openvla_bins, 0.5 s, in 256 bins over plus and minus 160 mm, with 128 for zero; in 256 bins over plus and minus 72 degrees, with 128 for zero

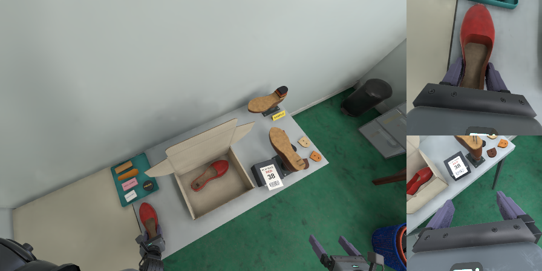R 426 361 619, -1 -29 96, 100 5 2, 94. L -237 454 855, -25 -17 95, 91 -38 17, 52. Base. Head 20 66. Camera 1790, 0 -41 -91

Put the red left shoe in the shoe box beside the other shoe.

128 128 128 128 128 128 255 140 90 74 128 135 145 126 128 128 128 128 128
